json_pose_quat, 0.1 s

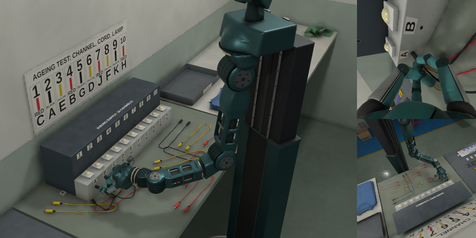R 486 -242 836, 55 -56 -62, -15 66 -73, 14, tips 0 29 105, 8 4 149, -7 4 149. Base. Camera 974 1042 2009, -46 -71 -53, -85 53 3
{"arm": {"position": [0.486, -0.242, 0.836], "rotation": [0.235, -0.185, 0.881, -0.366], "gripper": 0.014, "thumb": [0.000, 0.029, 0.105], "index": [0.008, 0.004, 0.149], "middle": [-0.007, 0.004, 0.149]}, "base": [0.000, 0.000, 0.000]}

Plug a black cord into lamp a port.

{"arm": {"position": [0.483, -0.239, 0.836], "rotation": [0.235, -0.183, 0.881, -0.368], "gripper": 0.012, "thumb": [0.000, 0.029, 0.106], "index": [-0.006, -0.003, 0.140], "middle": [0.007, -0.004, 0.139]}}
